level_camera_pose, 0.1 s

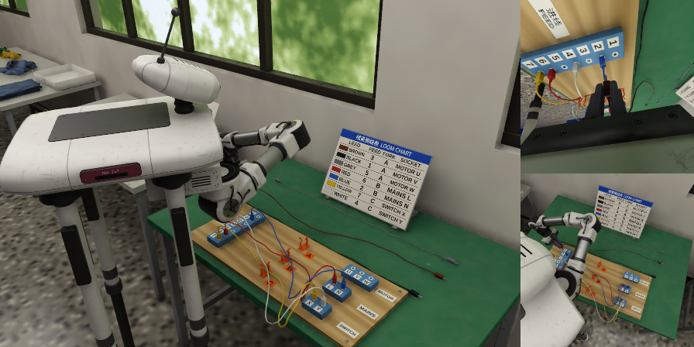R -101 928 1549, 37 85 -39, 73 0 68, 12. Base. Camera 1080, -2 48 88, 100 5 0
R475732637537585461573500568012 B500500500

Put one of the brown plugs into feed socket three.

R472737630545576453573500569000
